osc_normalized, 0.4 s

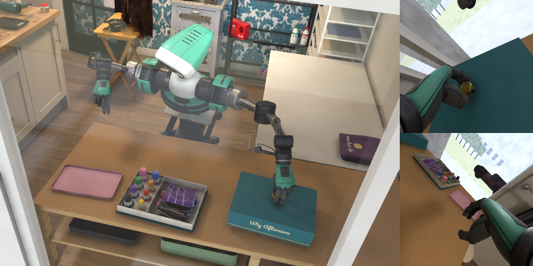R 507 -234 981, 19 10 -98, 87 45 21, 37, tips 15 21 125, 24 73 125, 7 73 125, -10 40 66, -21 39 60. L 666 620 915, 0 0 -100, -91 -42 0, 16, tips 15 -31 124, 25 -64 125, 7 -61 125, -10 -41 57, -22 -41 52. Base. Camera 1807 655 1993, -77 -25 -59, -36 93 7

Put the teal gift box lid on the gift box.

[0.000, 0.000, 0.000, 0.000, 0.000, 0.000, 0.23, 0.000, 0.000, 0.000, 0.000, 0.000, 0.000, 0.000, 0.000, 0.000, 0.000, 0.000, 0.000, 0.000, 0.000, 0.000, 0.007, -0.007, 0.110, 0.000, 0.000, 0.000, 0.98, 0.000, 0.000, 0.000, 0.000, 0.000, 0.000, 0.000, 0.000, 0.000, 0.000, 0.000, 0.000, 0.000, 0.000, 0.000, 0.000, 0.000, 0.000]
